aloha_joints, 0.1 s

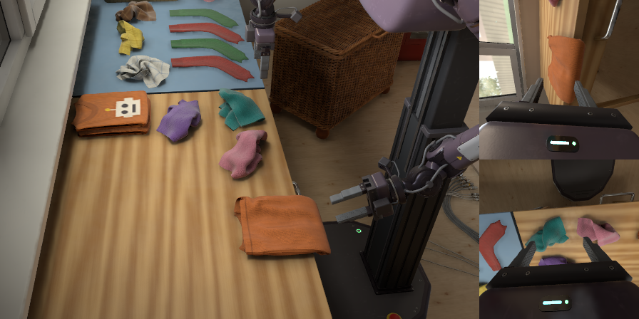R joints 71 60 -102 124 -71 -24 150, 318 -219 961, 0 0 -100, 0 100 0, 96. L joints -44 24 -41 80 55 27 125, 195 214 815, 94 1 -34, -34 0 -94, 62. Torso joints 890. Base. Camera 567 1057 1717, -12 -75 -65, -99 13 3
[-0.761, 0.414, -0.722, 1.400, 0.964, 0.477, 2.174, 0.57, 1.237, 1.048, -1.773, 2.157, -1.243, -0.410, 2.626, 0.87, 0.890, 0.000, 0.000, 0.000]

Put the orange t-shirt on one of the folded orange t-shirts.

[-0.708, 0.325, -0.690, 1.235, 0.981, 0.599, 2.230, 0.57, 1.237, 1.048, -1.773, 2.157, -1.242, -0.410, 2.626, 0.87, 0.890, 0.000, 0.000, 0.000]
